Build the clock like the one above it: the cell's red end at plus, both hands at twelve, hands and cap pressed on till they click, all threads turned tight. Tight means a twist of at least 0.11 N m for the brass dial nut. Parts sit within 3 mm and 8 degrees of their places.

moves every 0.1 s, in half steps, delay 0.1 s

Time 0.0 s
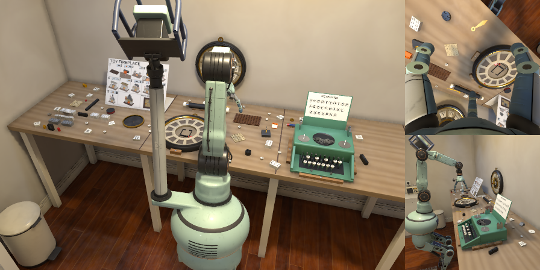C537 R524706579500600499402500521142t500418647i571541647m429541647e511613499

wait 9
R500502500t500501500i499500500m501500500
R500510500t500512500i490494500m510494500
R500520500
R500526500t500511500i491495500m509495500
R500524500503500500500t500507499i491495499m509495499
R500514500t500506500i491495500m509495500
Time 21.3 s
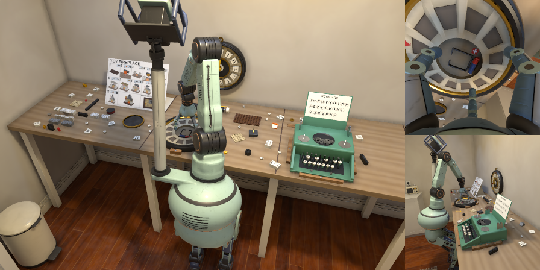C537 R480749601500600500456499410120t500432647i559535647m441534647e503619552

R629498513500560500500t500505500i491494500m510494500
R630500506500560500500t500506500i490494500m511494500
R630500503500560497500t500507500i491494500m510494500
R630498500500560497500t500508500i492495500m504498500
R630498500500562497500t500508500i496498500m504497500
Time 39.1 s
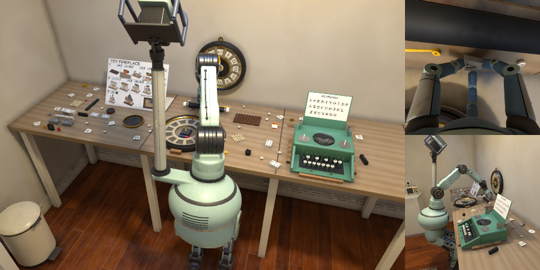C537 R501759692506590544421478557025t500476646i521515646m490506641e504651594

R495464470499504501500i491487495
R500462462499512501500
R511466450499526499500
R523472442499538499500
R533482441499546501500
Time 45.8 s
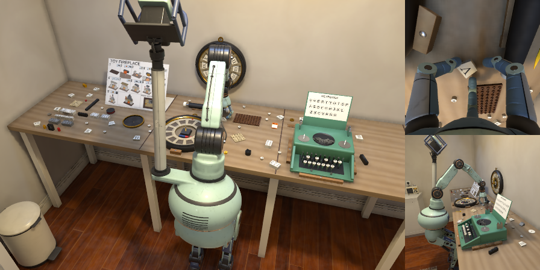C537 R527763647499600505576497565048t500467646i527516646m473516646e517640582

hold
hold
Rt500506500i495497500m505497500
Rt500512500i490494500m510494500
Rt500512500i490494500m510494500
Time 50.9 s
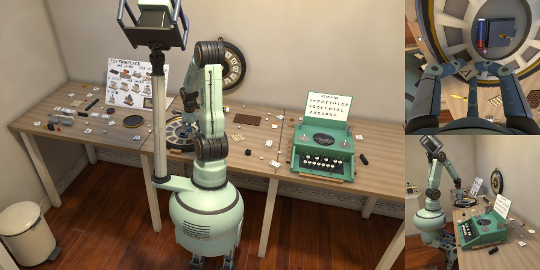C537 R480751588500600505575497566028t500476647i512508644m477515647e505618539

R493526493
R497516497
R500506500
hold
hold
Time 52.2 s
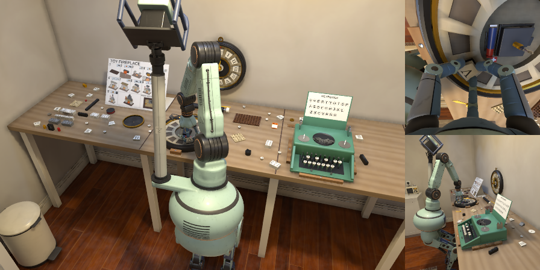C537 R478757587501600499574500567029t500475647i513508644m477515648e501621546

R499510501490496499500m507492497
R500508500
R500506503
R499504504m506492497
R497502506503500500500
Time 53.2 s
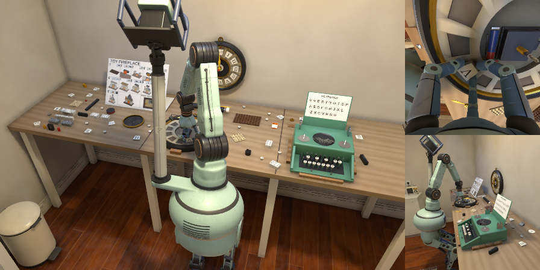C537 R477759589501600494573503569032t500474647i515509645m476515647e500623551

Rt500493499i509505501m494503499
Rt500494499i509505501m494502499
R500502500i507504501m495502499
R500500500t500501500i506503502m499499500
R500492500m502498500
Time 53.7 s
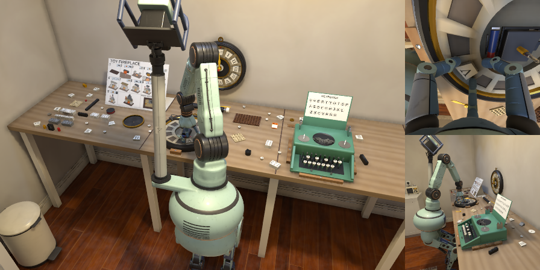C537 R477759589501600494573503569049t500467646i525515646m470518646e500623551

R500484500t500501500i500500501m500499500
R500474500t500498500i501500500m499500500
R500468500t500497500i503501500m498501501
R500474500t500496500i505503500
R500482500m499501500
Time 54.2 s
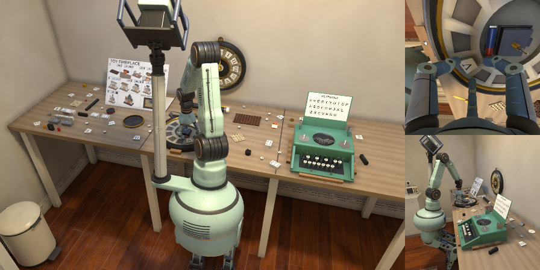C537 R477753589501600495573503569052t500466647i529516647m469517647e501621546

hold
hold
R499500501
hold
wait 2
R490488502501502499500
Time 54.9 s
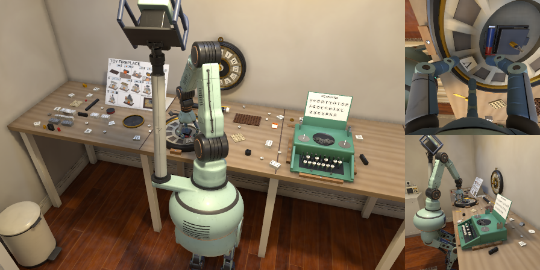C537 R477752589501600494573503569056t500464647i531518647m469518646e502620545

R475476504503504500500
R448468509503506500500
R423470516503510500500
R402484521503514500500
R388500524504516501500
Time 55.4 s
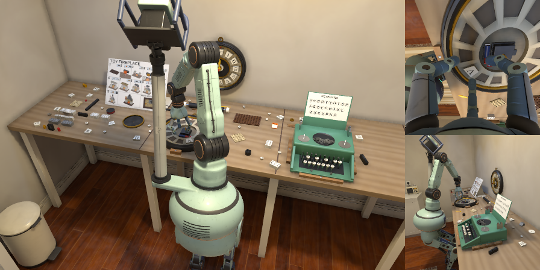C537 R464745591502600497577500564056t500464647i531518647m469518646e499620544

R382512525504516501500
R383516523504516501500
R382516525506516503500
R381516523506516503500
R382518525504516504500
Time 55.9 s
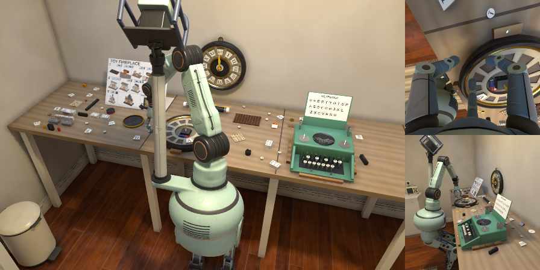C537 R429749599502600501586497550056t500464647i531518647m469518646e479630555

R385518524504516504500
R400516522506514503500
R421516517506512503500
R451514509
R479510505
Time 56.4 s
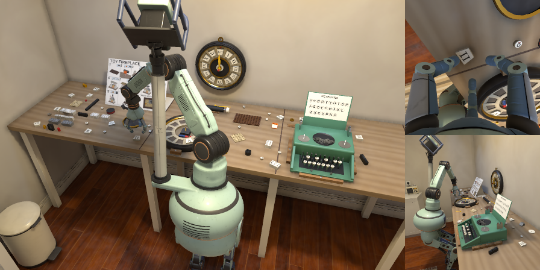C537 R406753603501600505592497540056t500464647i531518647m469518646e463641559

R494506503
R499506501
hold
R500500500500502500500
hold
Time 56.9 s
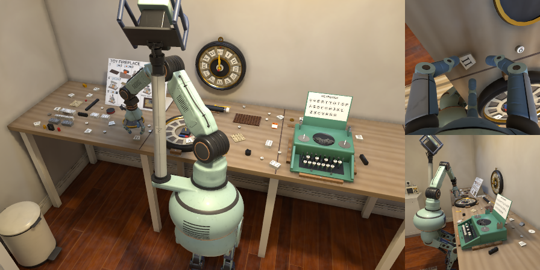C537 R405754604501600505592497540056t500464647i531518647m469518646e463642560

hold
hold
R500508500t500502500i496498499m503499500
R500518500t500506499i492495498m507496499
R499530501t500502500i497498500m502499500
R499538501i501500500
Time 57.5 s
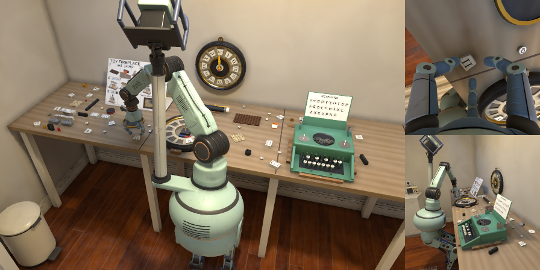C537 R405757604501600505592497539048t500467646i527516646m472516646e462642560

R500536500i503502501
R500528500
R500518500
R500512500m499501500
hold
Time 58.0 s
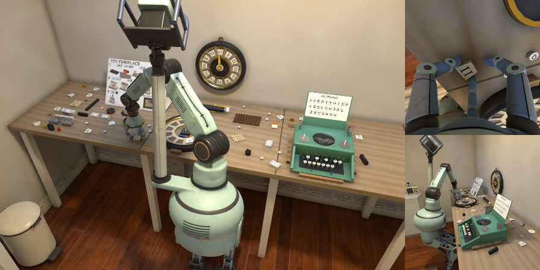C537 R404764604501600505592497540050t500466647i529517647m472516646e460646563

hold
Rt500506500i495497500m505497500
Rt500512500i490494500m510494500
Rt500512500i490494500
Rt500512500i489494500m510494500
Rt500502499i499499499m502497499
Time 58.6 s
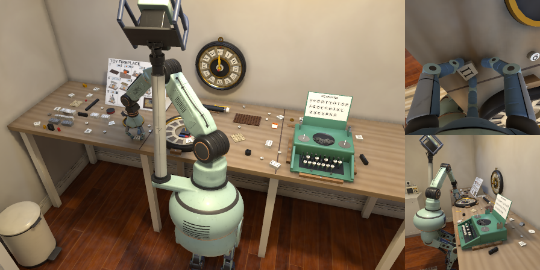C537 R405765604501600505592497539036t500474647i522513647m476515647e459647563

Rt500504497i497498497m506494496
Rm506493495
Rt500509497i494497498m509491496
hold
hold
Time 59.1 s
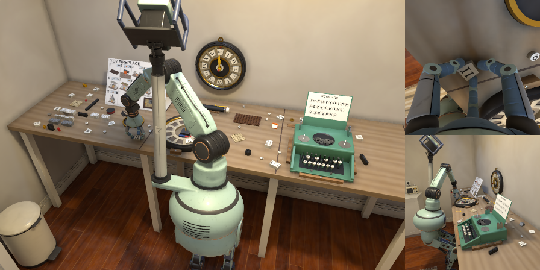C537 R405765604501600505592497539030t500475647i515509644m478515646e459647563

hold
R500488500
R500474500m507490497
R504454501500496500500
R514442502500490500500
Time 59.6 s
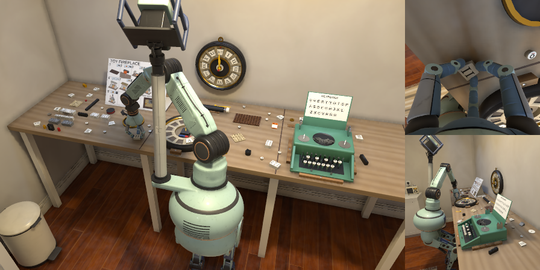C537 R405762604501600505592497539028t500476647i513508644m478516647e460645562

R543444504500476500500
R572456507499458499500
R604466511499438499500
R622476515497426497500
R629480516497422497500
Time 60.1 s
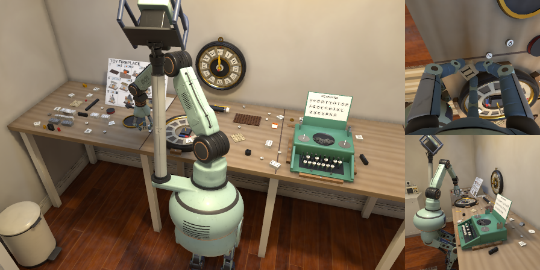C537 R419749606499600505575498566028t500476647i513508644m478516647e473634558

R628482515500422497500m507489497
R629482513500422497500
R632484513499420499500
R634490514499420499500
R631496515501422499500
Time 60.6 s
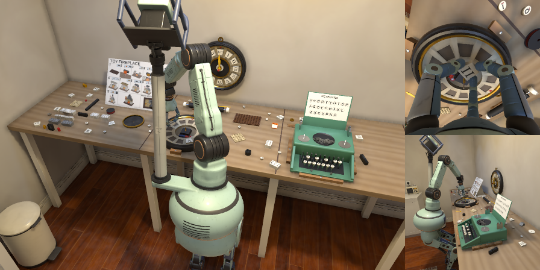C537 R454744609497600502512499599028t500476647i512508644m478515648e493625553

R631502515501420499500
R625512515501424499500
R604530514501436499500
R580548511501450499500
R548552507500470497500
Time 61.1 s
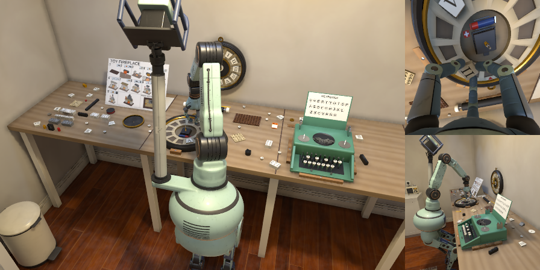C537 R487747613494600500447497585028t500476647i512507644m477515648e505624552

R524546503500486497500
R507532501
R500518500
R499508501500500500500
hold
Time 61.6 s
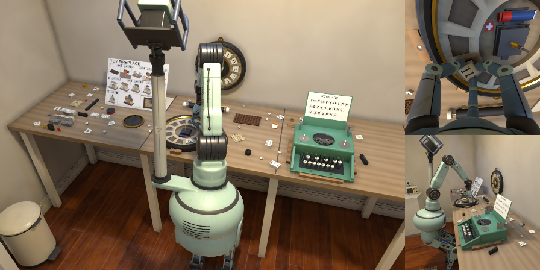C537 R494757614495600499435498576028t500476647i512507644m477515648e506628559

R500500500
hold
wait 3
R500502500501498493500t500507498i501500500m507490496
R499504501504496487500
R497504500504496484500t500506498i502501500m506491496
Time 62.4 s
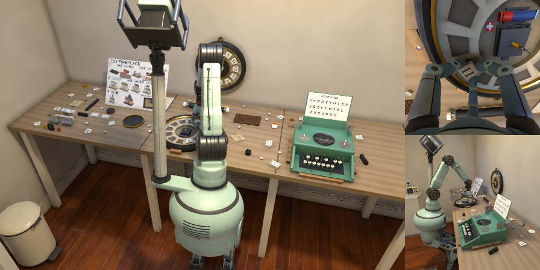C537 R494757614497600499434499575028t500476647i512507644m477515648e506628559

R497502500504498484500i502501501m506491497
R500504500m505492497
R500508500
R497506500
R496502499
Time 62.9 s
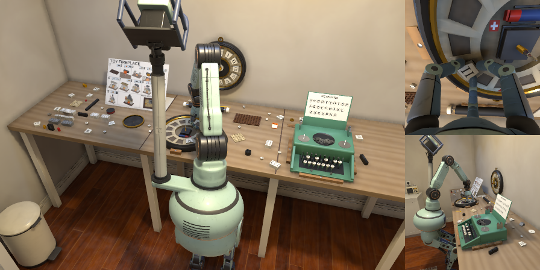C537 R494759614507600502433503574030t500475647i515508645m477515647e503629560

R496500499
R496500499500500503500t500504499m504494498
Rt500501500m502498500
Rt500499500i501501500m500501500
Rt500497500i503502500m498502500
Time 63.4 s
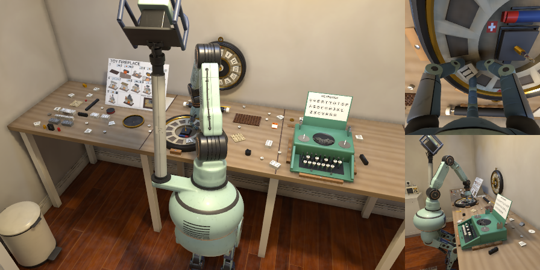C537 R493759614506600502433502574031t500475648i515508645m476515648e503629560

Rt500495499i505503500m496503499
Rt500494499i510505501m494502499
Rt500496499i509505501m497500499
Ri507504502m500499500
Rm502498500
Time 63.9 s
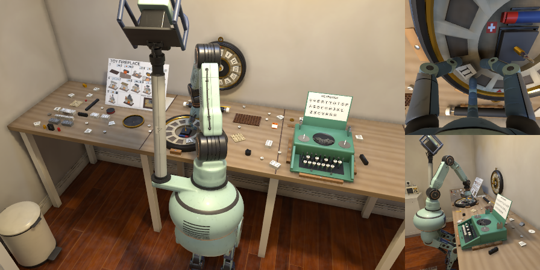C537 R493759614506600502433502574044t500469647i523513645m471517647e503629560

R500492500t500501500i502501501
R500484500t500496500i505503500m497502500
R500474500i505503500m496502500
R500468500
R500472500
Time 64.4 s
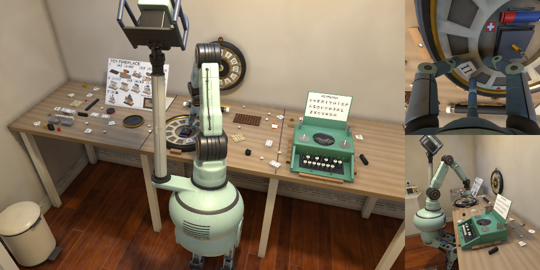C537 R493756614506600502433502574051t500466647i529517647m471517647e504627557

R500482500
R500492500
hold
hold
R517500505499502501500
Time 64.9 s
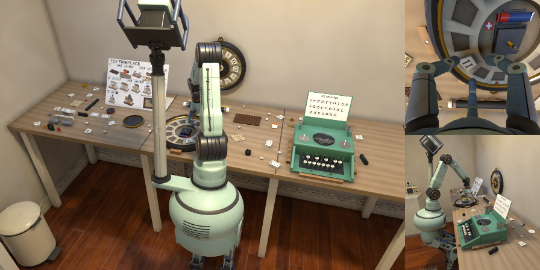C537 R493751614506600502433502574055t500464646i531518647m469518647e504625555

R537500510500504500500
R567502519500510500500
R593502526500514500500
R609500530501516501500
R616500531503516500500
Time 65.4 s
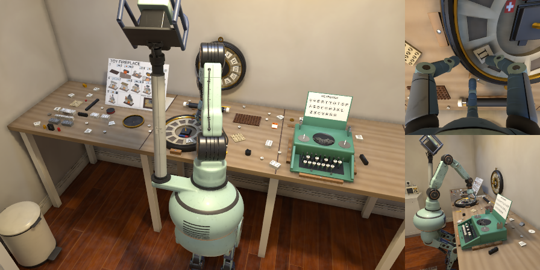C537 R509752618505600501439502579055t500464646i531518647m469518647e511627557

R619500531501516499500
R620502532501518499500
R622502533501518499500
R620502532501518499500
R617500532501516499500
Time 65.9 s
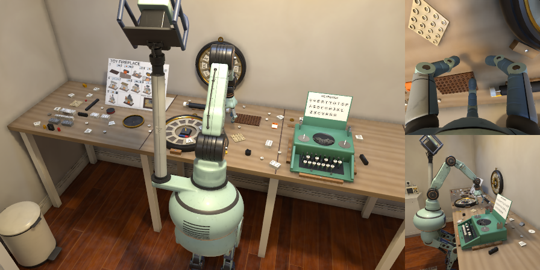C537 R538752626504600502451501587055t500464646i531518647m469518647e520632562

R619500533503516500500
R617500532503518500500
R620502532501518499500
R617502532501518499500
R616502531501516499500
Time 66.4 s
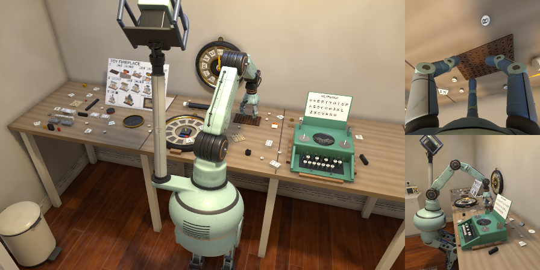C537 R573752636504600502468499595055t500464646i531518647m469518647e537645571

R618500522501518499500
R617500515503518500500
R614502515503518500500
R607502520501516499500
R589502530501512499500
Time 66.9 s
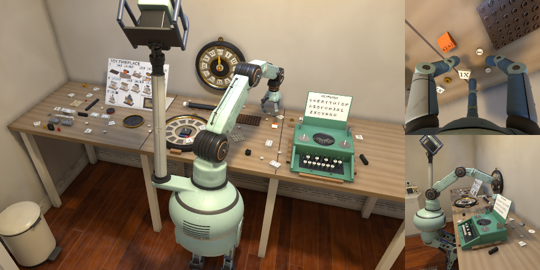C537 R605752642503600502484498599055t500464646i531518647m469518647e554665576

R567504537503508497500
R539506528503506497500
R518506516
R507504507
R503504503
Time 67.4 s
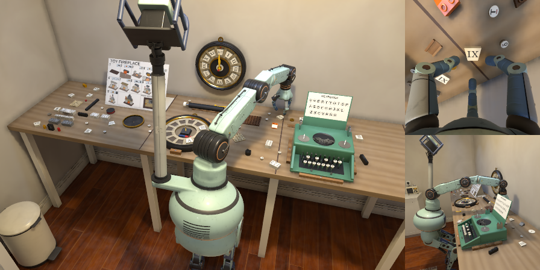C537 R617754648504600503490498599055t500464646i531518647m469518647e560682579

hold
hold
hold
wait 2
R500508500t500502500i497498499m504498499
R500518500t500506499i492496498m508495498
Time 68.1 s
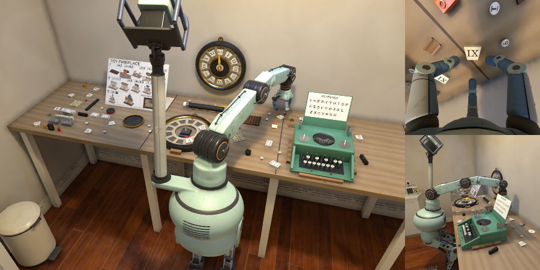C537 R618754649505600503490497599055t500464646i531518647m469518647e561683579

R500530500t500502499i497499499m503498499
R501538501500500503500t500499500i501501500m499501500
R501538501t500498501
R503530500500500500500i503501501
R500520500
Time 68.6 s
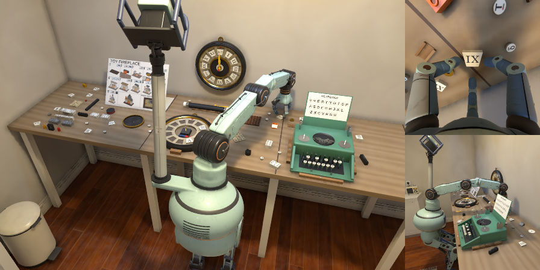C537 R618762649503600503490497599050t500466646i528517646m472516646e562688580

R500510500
R500504500
hold
hold
Rt500506500i495497500m504497501
Rt500512500i490494500m509494501
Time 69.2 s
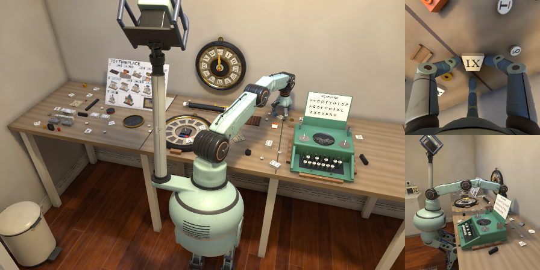C537 R618765649504600503490497599051t500466647i530517646m471517646e562688580

Rt500513500i490494500m510494500
Rt500513500i490494500m511494500
Rt500502499i497497499m502499499
Rt500504497i493493496m503498498
Rt500504496i493492495m502499497
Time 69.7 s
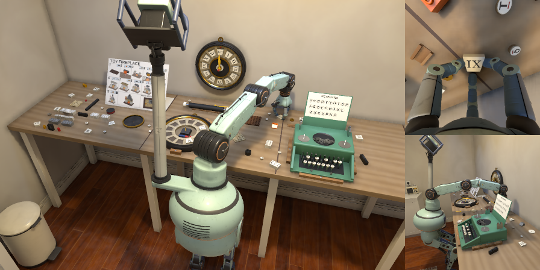C537 R618765649504600503490497599032t500476648i524516648m482511647e562688580

Rt500510497i490491496m506496498
Ri492491497
hold
hold
R500490500
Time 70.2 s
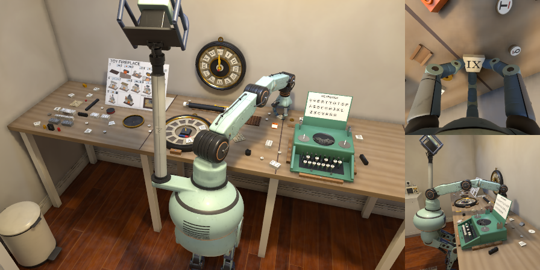C537 R618765649504600503490497599028t500476647i522516647m487507644e562688580

R499474499i492489496m501500500
R497454497
R490444493500502500500
R469450480500504500500i493488496m500501500
R442462468500508500500
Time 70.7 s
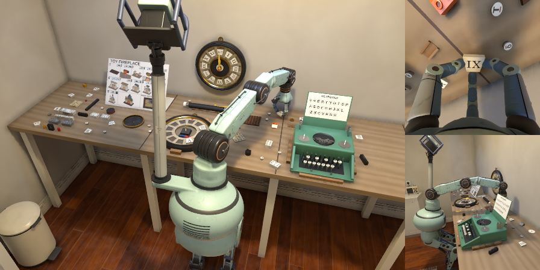C537 R617756648504600503490497599028t500476648i522516647m487508644e560682579

R412476471500512500500m500500499
R390486480499516501500
R381492491499518501500
R374492495499518501500
R374494490499518501500
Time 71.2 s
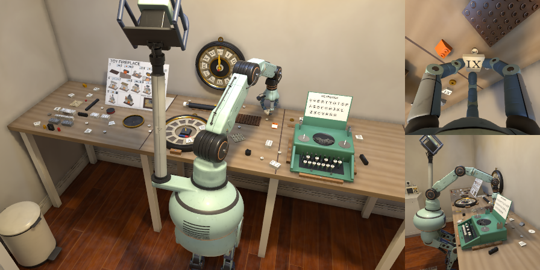C537 R593750642505600503502497600028t500476648i523516647m487508644e545653574

R372494480500520503500
R373492475500520503500
R370492475499518501500
R372492477497518503500
R373492475499518504500
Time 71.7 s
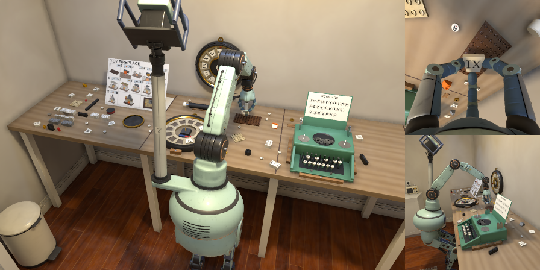C537 R558748637505600502520497598028t500476648i523515647m487508644e528638567

R373492475500518503500
R372492477499518501500
R372494477499520501500
R370494475499520501500
R373492475500518503500
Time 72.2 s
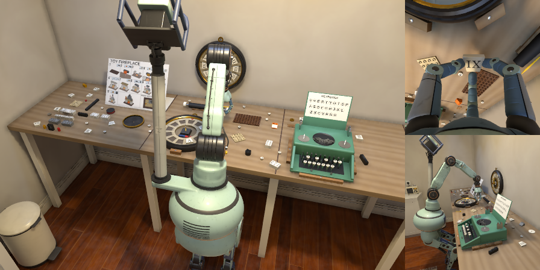C537 R520746629505600501539497592028t500476648i523515647m487508644e512629560

R373492475500518503500
R373492475499520501500
R372494477499520501500
R372496477500518503500
R370500475500518503500
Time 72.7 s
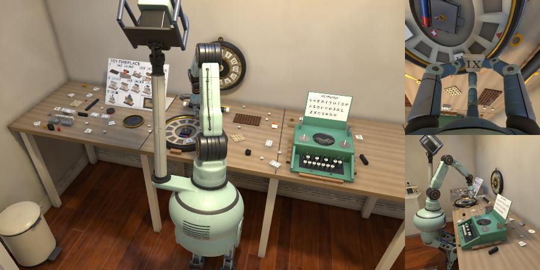C537 R486744622505600500554497584028t500476648i523515647m487508644e501627557

R373504475499518501500
R382512478499518501500
R399530483499516501500
R426548486500512503500
R456552492500506503500
